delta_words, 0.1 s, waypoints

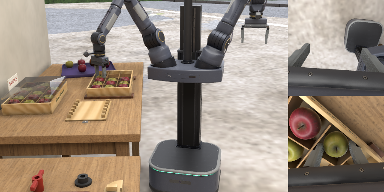R -266 531 2025, 0 100 0, -70 0 72, 55. L 585 327 1921, 0 100 0, -97 0 26, 110. Base. Camera 578, -1 31 95, 100 3 0

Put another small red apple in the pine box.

R up 50 tipright 1 L right 0 tipaway 0 B500500500
